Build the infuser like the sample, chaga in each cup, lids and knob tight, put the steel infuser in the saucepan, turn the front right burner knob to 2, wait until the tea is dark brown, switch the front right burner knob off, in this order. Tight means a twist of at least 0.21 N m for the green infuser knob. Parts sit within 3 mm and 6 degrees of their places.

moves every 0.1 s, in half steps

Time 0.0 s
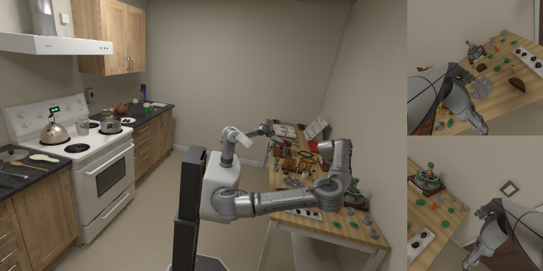C522 R694654496500600500599500484104t509490633i525612635m507613635r489613631e632619422 L651669609500600500401500516104t509510633i525388635m507387635r489387631e563670648

R496498499 L496498499
R496494499 L496494499
R497486497e500492504 L498486499e502488501
R497476497e503480503 L499476497e500476500
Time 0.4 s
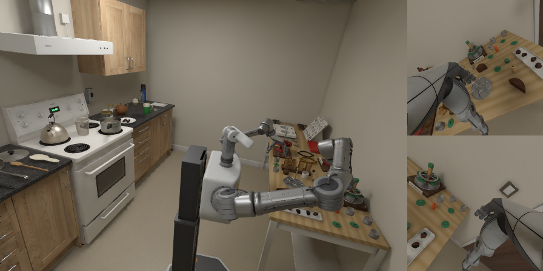C522 R694652496500600500599500484104t509490633i525612635m507613635r489613631e632618422 L651668609500600500401500516104t509510633i525388635m507387635r489387631e564669649

R497466497e503468503 L497466497e500466500
R496458499e502460505 L497456497e500458500
R496450499e500456506 L496448499e502452501
R498446499e500456506 L496446499e504450501
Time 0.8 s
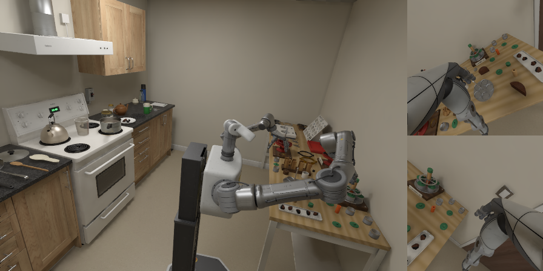C522 R693644496500600500599500484104t509490633i525612635m507613635r489613631e632610422 L651659609500600500401500516104t509510633i525388635m507387635r489387631e564660649

R499450497e500458506 L496450499e504454501
R497458497e500462504 L498456499e502458501
R496464499e503466503 L498462499e500462500
R496458499e502462505 L497458497e502458501
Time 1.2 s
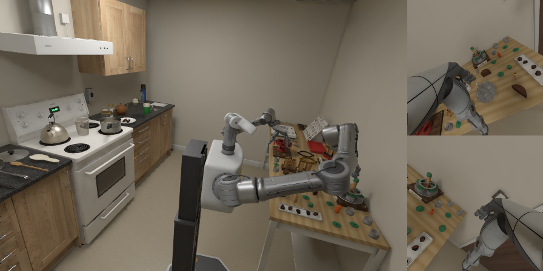C522 R694633496500600500599500484104t509490633i525612635m507613635r489613631e631601422 L651649609500600500401500516104t509510633i525388635m507387635r489387631e564651649

R496456499e502460505 L497456497e502458501
R497456497e501460503 L496456499e500458500
R497458497e502460505 L496456499e500456500
R497456497e502460505 L497456497e500456500
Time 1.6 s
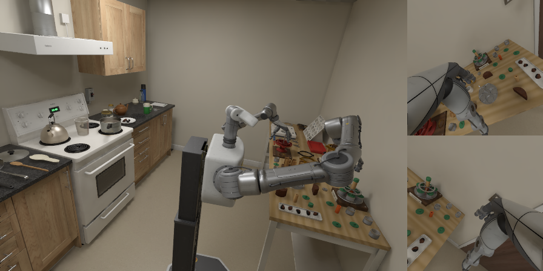C522 R694624496500600500599500484104t509490633i525612635m507613635r489613631e631591422 L651639609500600500401500516104t509510633i525388635m507387635r489387631e564642649

R496456499e502460505 L497456497e500456500
R496454499e502458505 L496454499e502456501
R496454499e500458504 L496452499e502454501
R497456497e500460504 L496454499e502456501
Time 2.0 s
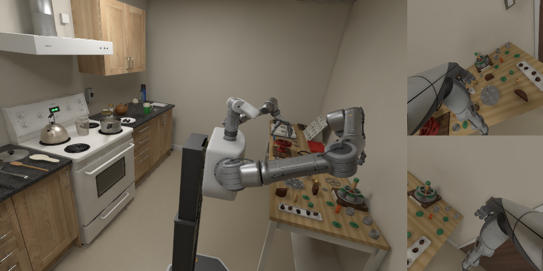C522 R694615496500600500599500484104t509490633i525612635m507613635r489613631e631582422 L651631609500600500401500516104t509510633i525388635m507387635r489387631e564632649

R497458497e502464505 L496458499e502460501
R496460499e502464505 L497460497e500460500
R496460499e502462505 L497460497e500458500
R497464497e503464503 L496464499e498462499
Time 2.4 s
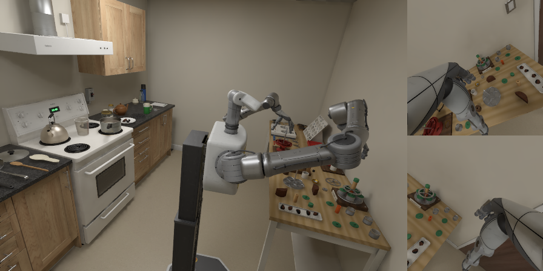C522 R694606496500600500599500484104t509490633i525612635m507613635r489613631e631573422 L651621609500600500401500516104t509510633i525388635m507387635r489387631e564623649

R497474497e504470501 L496472499e498470499
R496484499 L497484497e503482499
Le497492501
hold
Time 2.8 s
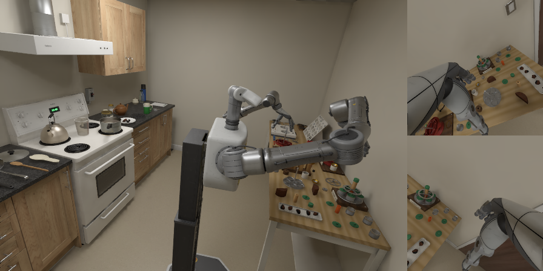C522 R694603496500600500599500484104t509490633i525612635m507613635r489613631e632569422 L651619609500600500401500516104t509510633i525388635m507387635r489387631e563619648

L498496499
hold
hold
R497498497
R500504496504502501500
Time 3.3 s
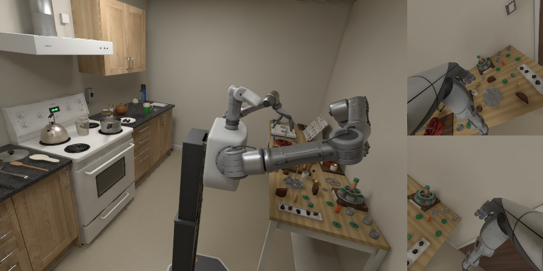C522 R694603496500600500599500483104t509490633i525612635m507613635r489613631e632569422 L651619609500600500401500516104t509510633i525388635m507387635r489387631e563619649

R502512494508506501500
R505522491514512503500
R506534490521518506500
R509544488528524511500
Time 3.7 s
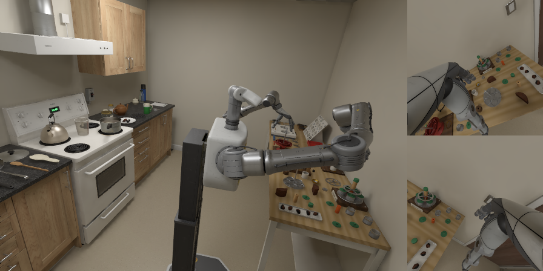C522 R695608496497599511597505475104t509490633i525612635m507613635r489613631e633573419 L651619609500600500401500516104t509510633i525388635m507387635r489387631e563619649

R509552488534528513500
R507556492542530514500
R500558500552534520500
R489548513566538528500e503584458
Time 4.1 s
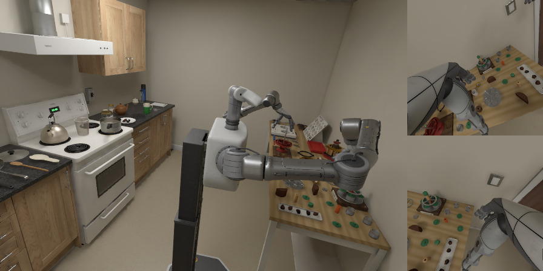C522 R697622497491587548585532458104t509490633i525612635m507613635r489613631e635587412 L651619609500600500401500516104t509510633i525388635m507387635r489387631e563619649

R474524529583538534500e492586443
R458486542597536542500e486584441
R448440540603532549500e480578441
R449400527608530554500e474570441
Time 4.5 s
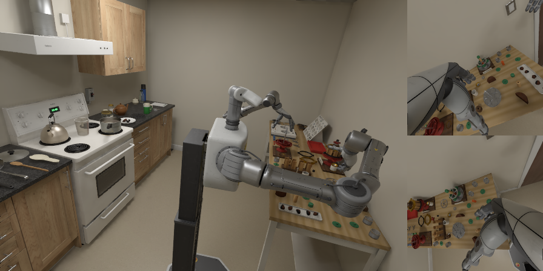C522 R688613507491529595555581481104t509490633i525612635m507613635r489613631e632604399 L651619609500600500401500516104t509510633i525388635m507387635r489387631e563619649

R456372502610528560500e470570444
R468356473609528568500e466564444
R481354437608526576500e461562444
R501360404609524585500e456566447
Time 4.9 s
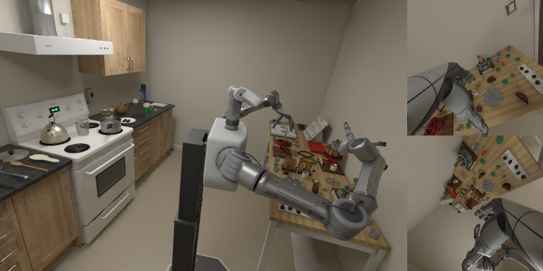C522 R684580499519453586509588546104t509490633i525612635m507613635r489613631e624617385 L651619609500600500401500516104t509510633i525388635m507387635r489387631e563619649

R519380372608522591500e452562447
R532410350606520597500e446562447
R544448337604516602500e445560453
R548488332602514608500
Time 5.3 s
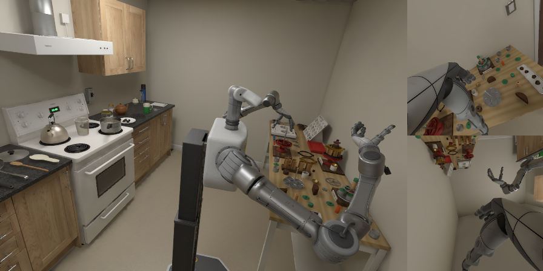C522 R695564464574442534474521594104t509490633i525612635m506613635r489613631e612627372 L651619609500600500401500516104t509510633i525388635m507387635r489387631e563619648

R547528340598512608500
R539564350594510607500
R526594366586512606500e435542462
R509616383578514603500
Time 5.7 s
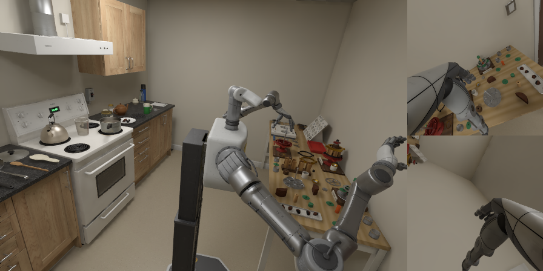C522 R704583432600506506498443582104t509490633i525612635m506613635r489613631e598636362 L651619609500600500401500516104t509510633i525388635m507387635r489387631e563619649

R490630399569516599500e433514461
R475628404558520595500e433494457
R461620406545524590500e436478456
R448608407530526582500e439464457
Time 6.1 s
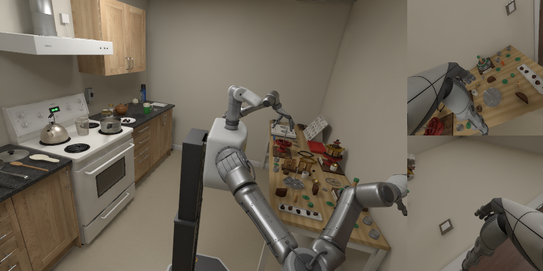C522 R698613412574567507555434551104t509490633i525612635m506613635r489613631e582636353 L651619609500600500401500516104t509510633i525388635m507387635r489387631e563619649

R435590406520528576500e437446457
R427572405512528569500e440432460
R423552410507528560500e445430466
R422538418501526552500e452434475
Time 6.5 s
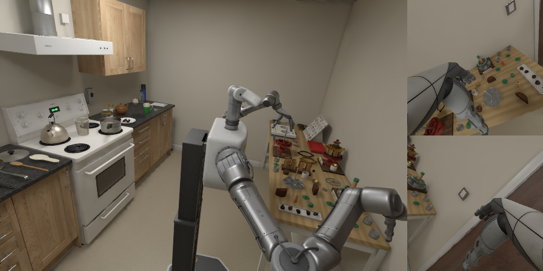C522 R680630392535594503589466530104t509490633i525612635m506613635r489613631e568624344 L651619609500600500401500516104t509510633i525388635m507387635r489387631e563619648

R424524430499522547500
R430514443499518540500
R438508455499516532500
R449502465499512525500
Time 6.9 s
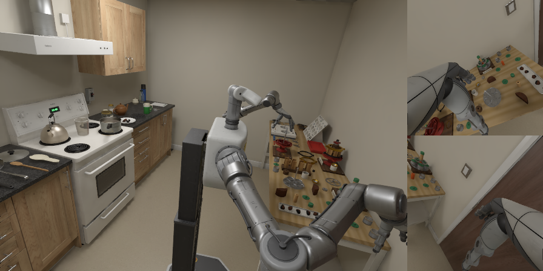C522 R666633381511599501598489518104t509490633i525612635m506613635r489613631e558611341 L651619609500600500401500516104t509510633i525388635m507387635r489387631e563619648

R461500474499508519500
R472498483499506513500
R484498492499504508500
hold
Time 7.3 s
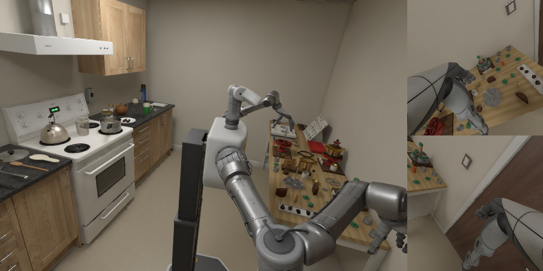C522 R660633377500600500599500513104t509490633i525612635m506613635r489613631e555606340 L651619609500600500401500516104t509510633i525388635m507387635r489387631e563619648

hold
hold
hold
R496498499
hold
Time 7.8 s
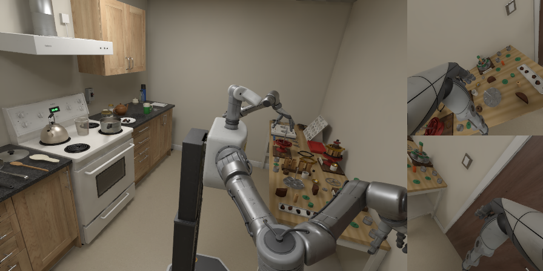C522 R660633377500600500599500513104t509490633i525612635m506613635r489613631e556606340 L651619609500600500401500516104t509510633i525388635m507387635r489387631e563619648

R496498500
hold
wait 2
B499505499
B495516497
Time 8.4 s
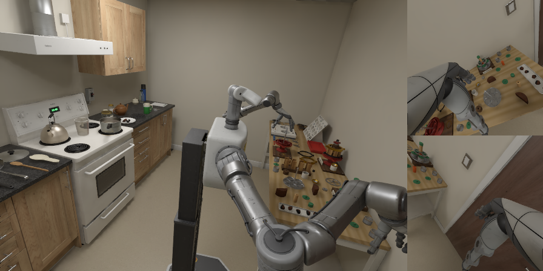C522 R659634377500600500599500513104t509490633i525612635m506613635r489613631e555606341 L651618609500600500401500516104t509510633i525388635m507387635r489387631e563619649

B491530494
R495492513 B488542492
B485551490
B483556490
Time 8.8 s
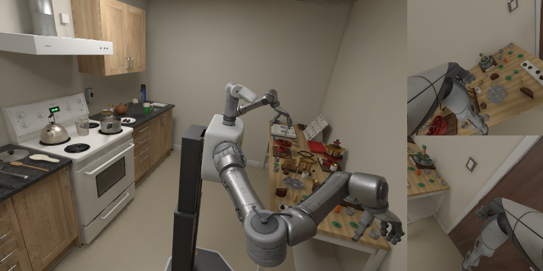C522 R654633392500600500599500511104t509490633i525612635m506613635r489613631e550606358 L651618624500600500402500519104t509510633i525388635m507387635r489387631e564620666

B484555490
B486550490
B488542491
B491531494
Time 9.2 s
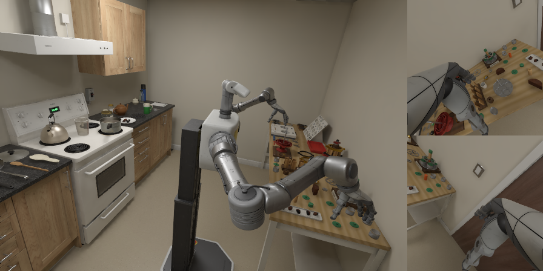C522 R649633412500600499600500508104t509490633i525612635m506613635r489613631e543606380 L653619644500600499402500522104t509510633i525388635m507387635r489387631e567619688

B495516497
B499506499
B502507500
B504515499
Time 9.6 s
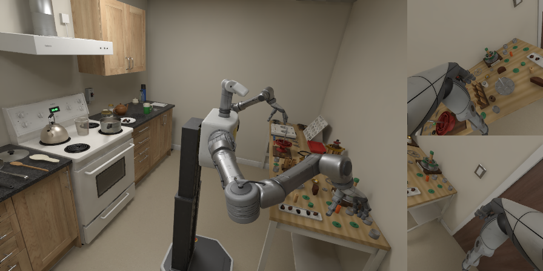C522 R648634415500600500600500508104t509490633i525612635m506613635r489613631e542606385 L653618647500600500402500522104t509510633i525388635m507387635r489387631e568618693

B506524498
B509532498
B511539497
B512545497
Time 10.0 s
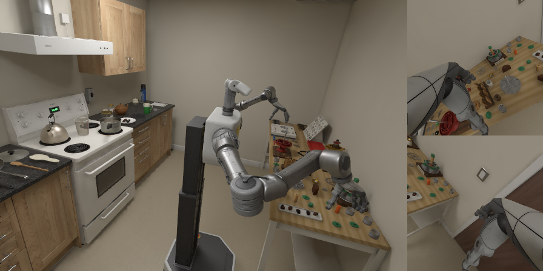C522 R654633427500600500600500507104t509490633i525612635m506613635r489613631e548606397 L661619659500600500403500523104t509510633i525388635m507387635r489387631e575619704

B513551496
B515556496
B516560496
B517563496
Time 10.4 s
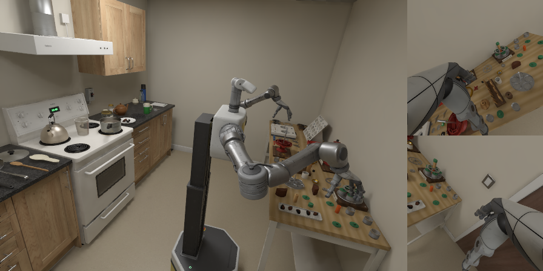C522 R664634447500600500600500506104t509490633i525612635m506613635r489613631e557606419 L673618679500600500403500524104t509510633i525388635m507387635r489387631e589619726

B518566495
B518567495
B518567495
B518565496
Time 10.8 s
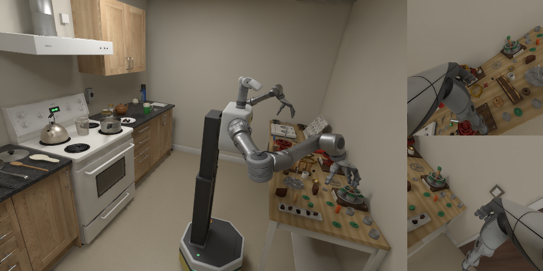C522 R675633469500600500600500504104t509490633i525612635m506613635r489613631e570606445 L688619701500600500403500525104t509510633i525388635m507387635r489387631e606619752

B517564496
B516561496
B515557496
B514553496
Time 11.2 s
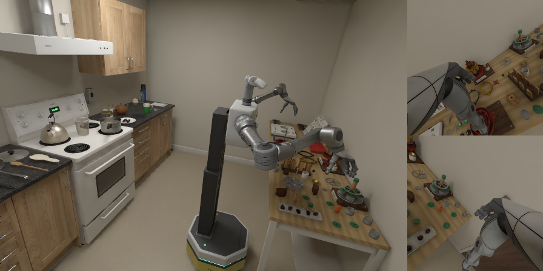C522 R688633493500600500600500503104t509490633i525612635m506613635r489613631e581606469 L703619724500600500404500526104t509510633i525388635m507387635r489387631e621619775

B513547496
B511540497
B509534498
B507526498
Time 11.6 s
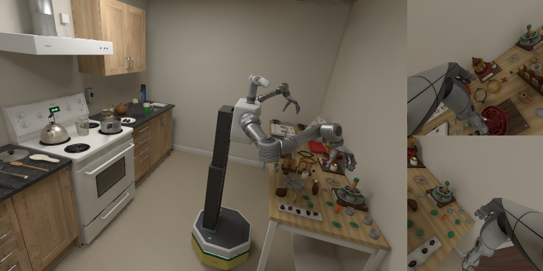C522 R698633510500600500600500502104t509490633i525612635m506613635r489613631e589606485 L716619742500600500404500527104t509510633i525388635m507387635r489387631e632619791

B505518499
B502510500
hold
hold
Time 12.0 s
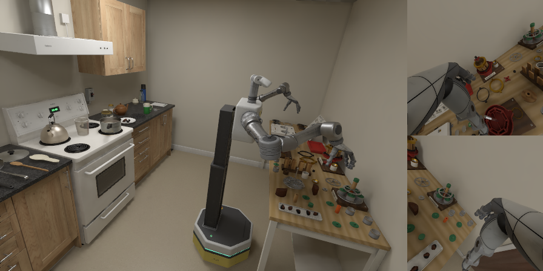C522 R700633515500600500600500502104t509490633i525612635m506613635r489613631e592606490 L718619746500600500404500528104t509510633i525388635m507387635r489387631e635619796

hold
hold
hold
hold
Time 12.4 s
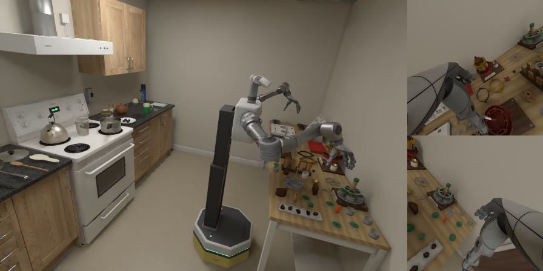C522 R700633514500600500600500502104t509490633i525612635m506613635r489613631e592606490 L718619746500600500404500528104t509510633i525388635m507387635r489387631e635619795

hold
hold
hold
hold
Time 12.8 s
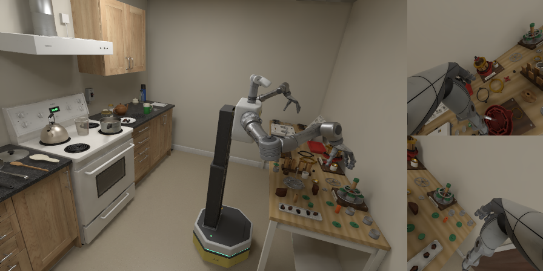C522 R700633514500600500600500502104t509490633i525612635m506613635r489613631e592606490 L718619746500600500404500528104t509510633i525388635m507387635r489387631e635619795

E493502
E470507
E438514
E410521
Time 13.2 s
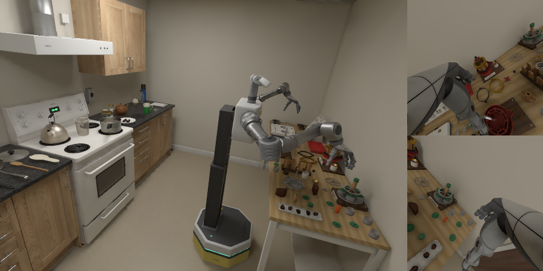C522 R700633514500600500600500502104t509490633i525612635m506613635r489613631e592606490 L718619746500600500404500528104t509510633i525388635m507387635r489387631e635619795

E400523
E411521
E441514
hold
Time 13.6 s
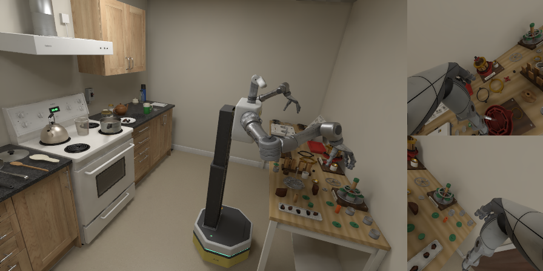C522 R700633514500600500600500502104t509490633i525612635m506613635r489613631e592606490 L718619746500600500404500528104t509510633i525388635m507387635r489387631e635619795

hold
hold
hold
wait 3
Ri499500500m500494500r500499500
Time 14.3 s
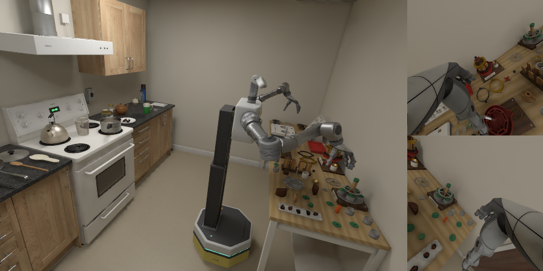C522 R700633514500600500600500502104t509490633i525612635m506613635r489613631e592606490 L718619746500600500404500528104t509510633i525388635m507387635r489387631e635619795

Ri496500500m499469495r499481501
Ri494500500m499444473r499449488
Ri493500500m500447455r500435456
Rm501471455r501456447
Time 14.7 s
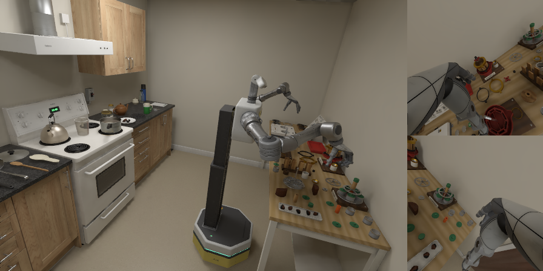C522 R700633514500600500600500502078t509490633i519612635m505556608r488558615e592606490 L718619746500600500404500528104t509510633i525388635m507387635r489387631e635619795

Rm501491478r502485461
Rm501498492
Rm500500495r501499493
Rr500500495
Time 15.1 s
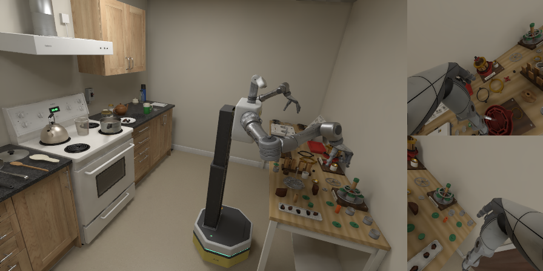C522 R700633514500600500600500502074t509490633i516612634m507547581r490542574e592606490 L718619746500600500404500528104t509510633i525388635m507387635r489387631e635619795

hold
hold
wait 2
R498502501t500502501i500498501 L501500496
R499520504500508500500t501506501i500491502 L520508474500506500500
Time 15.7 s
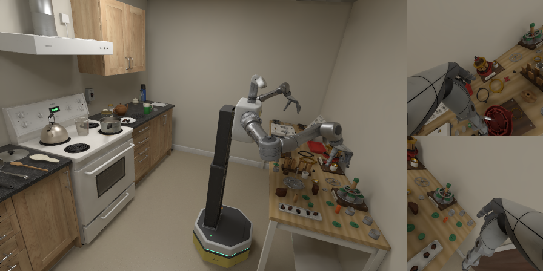C522 R700634514500600500600500501072t509491633i516611635m506547580r489543572e592606490 L719619745500600500404500528104t509510633i525388635m507387635r489387631e635619795

R500542506500514500500t502509501i500488501 L541516447500510500500
R500558508500518500500t502510500i500488500 L561524422500514500500
R502562508500520500500i500491499 L570528409499518498500
R500560508500520500500i500491500 L563524415499518498500
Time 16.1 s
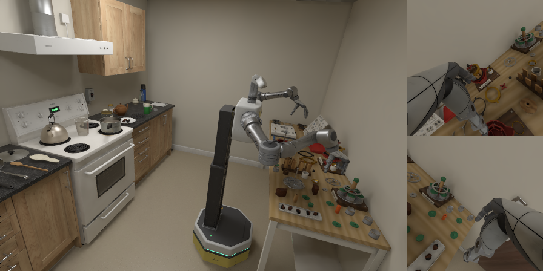C522 R701647516499600500599501487053t511503634i517595635m506547580r489543572e593613490 L733625728499600501408498539104t509510633i525388635m507387635r489387631e645605794

R498554509499518498500t501502499i500490500 L552520429499514496500
R496550509499516498500t501506500i500489500 L546518437497512497500e525344457
R496544509500516500500t502509500i500489500 L540514449497510497500e515298427
R500538506500514500500t502510500i500495500 L535510457499508496500e520320409
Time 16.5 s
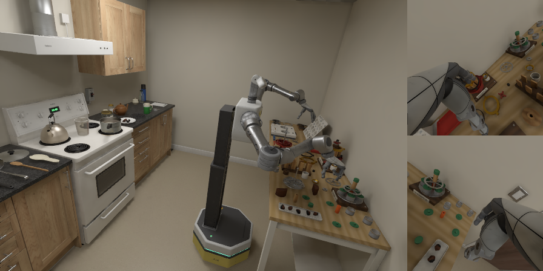C522 R701657518500600500597500475039t512510634i517581635m506547580r489543572e594621491 L743629716499600501412499547104t509510633i525388635m507387635r489387631e651570784

R499536504500512500500t502510500i500495500 L533512455499508496500e535382413
R500538506500512500500t502510500 L535516455498510499500
R503548510500516500500t501508500 L537516456498510499500
R502566514500522500500t500503500i500494499 L537516454498510499500
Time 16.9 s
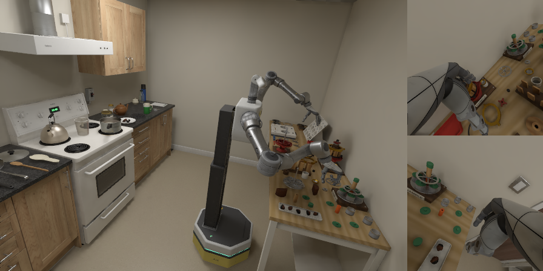C522 R701668520500600500593500464026t514521634i517578635m506547580r489543572e596628493 L751632706499600501415499553104t509510633i525388635m507387635r489387631e659551766

R502576514500526500500t501521495i503474493m500500498r500501498 L527510463
R501580512500526500500t500500501i499500500m500500501r500501500
R500578515499526498500t500498501i499507502m500500501 L499498496
R499578517498526499500i498514503r500500501
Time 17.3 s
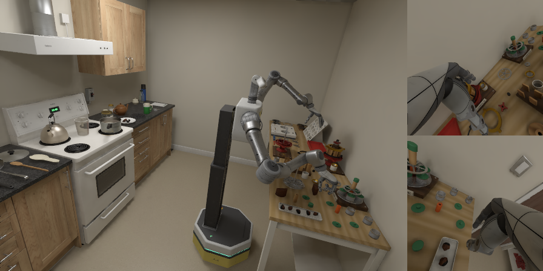C522 R702685522500600500584500446020t514525634i517574635m507547580r489544571e599643497 L754633702500600500416500554104t509510633i525388635m507387635r489387631e664549761

R500578515498526501500
R502580514500526500500e522560533
R504580513500526500500e521558536
R503578512500526500500e519556538
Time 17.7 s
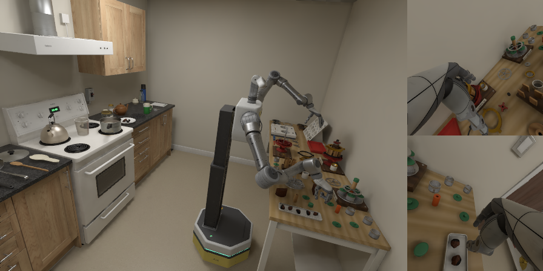C522 R703703525500600501571501430022t514524634i516577635m507547580r489544571e603657505 L754633702500600500416500554104t509510633i525388635m507387635r489387631e664549761

R501572510499524498500e517550537
R499564511498520499500
R498554509498514501500
R500544506500510500500
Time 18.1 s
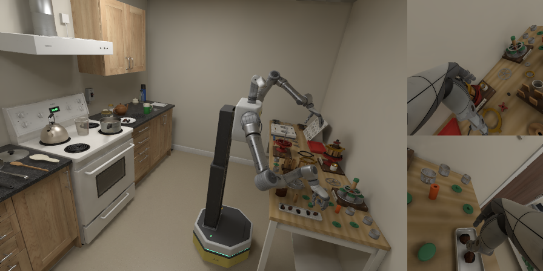C522 R703717527500600500561500421022t514524634i516577635m507547580r489544571e605666512 L754633702500600500416500554104t509510633i525388635m507387635r489387631e664549761

R501528502500506500500
R498512501
L496498499
hold
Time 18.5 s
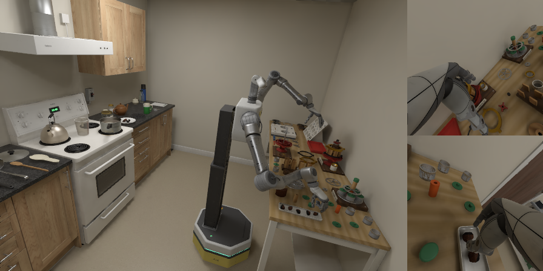C522 R704720527500600500560500420022t514524634i516577635m507547580r489544571e605668514 L754633702500600500416500554104t509510633i525388635m507387635r489387631e664549761

hold
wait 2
L494496500
hold
hold
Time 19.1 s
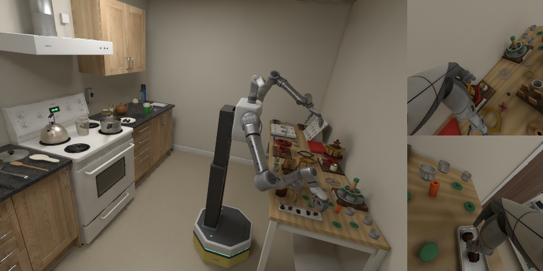C522 R704720527500600500560500420022t514524634i516577635m507547580r489544571e605668514 L753633702500600500416500554104t509510633i525388635m507387635r489387631e664549761

hold
R498502499t500501500 L498498501
R496516495t501505500i500496500
R496532493501502498500t501506500i500495500
R496534495i500495500
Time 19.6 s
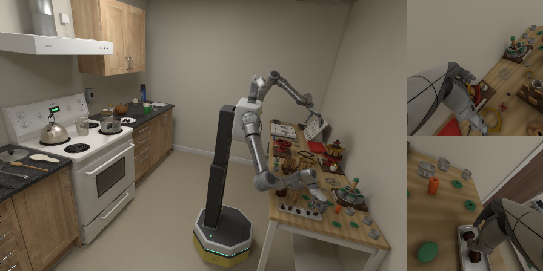C522 R703723526500600500559500420017t515528634i517574636m507547580r489544571e604670514 L754633702500600500416500554104t509510633i525388635m507387635r489387631e664549761

R498526499500500500500t501504500i500495500
R498512501t501504500i500495500
Ri500495500
Rt500499500i500499500
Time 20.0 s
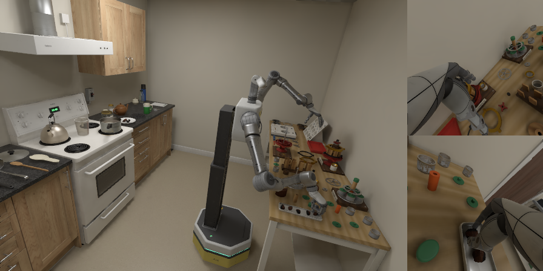C522 R703727526500600500559500420011t515532634i517570636m507547580r489544571e604671516 L754633702500600500416500554104t509510633i525388635m507387635r489387631e664549761

Rt500503499i500495499m500500499r500500499
Rt500504499m500500497r500500497
Rt500505499m500500496r500500497
Rt500505499r500500497
